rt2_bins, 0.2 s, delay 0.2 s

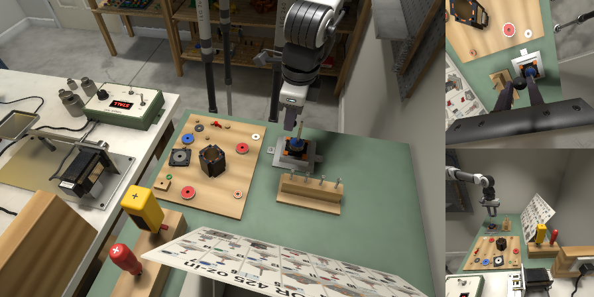R 648 251 163, 0 0 -100, -100 8 0, 29. Base. Camera 1103 255 612, -58 -23 -78, -29 96 -7

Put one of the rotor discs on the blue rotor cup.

0 124 132 122 128 128 129 197 128 128 128
